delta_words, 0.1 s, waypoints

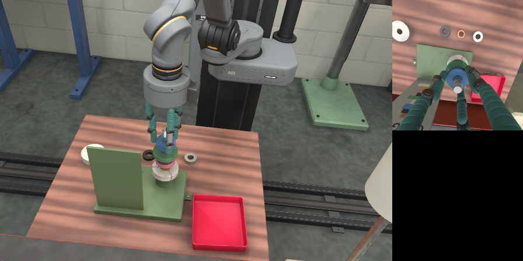R -31 595 613, 0 100 0, 68 0 73, 47. Base. Camera 1499, 5 67 74, 100 -8 0

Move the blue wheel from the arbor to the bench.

R right 0 close 7 B500500500
